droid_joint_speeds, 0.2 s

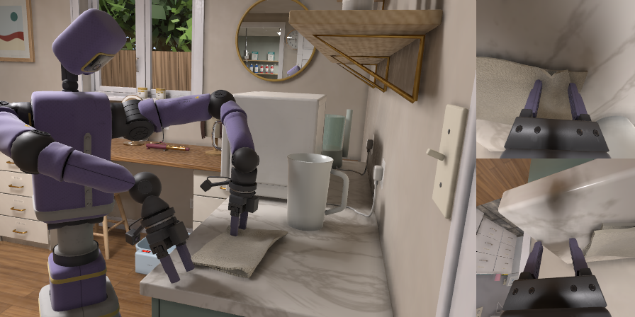R joints 89 -11 -108 57 -105 49 -139, 448 146 899, 39 28 -88, -59 81 0, 43. L joints -37 111 11 99 105 -58 49, 304 356 901, -4 -4 -100, -59 81 -1, 42. Torso joints 369. Camera 1111 -113 1280, -85 48 -21, 49 87 4

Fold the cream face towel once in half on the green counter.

[0.00, 0.00, 0.00, 0.00, 0.00, 0.00, 0.00, 0.36, 0.00, -0.01, 0.00, -0.01, 0.00, -0.01, -0.02, 0.39, 0.000]
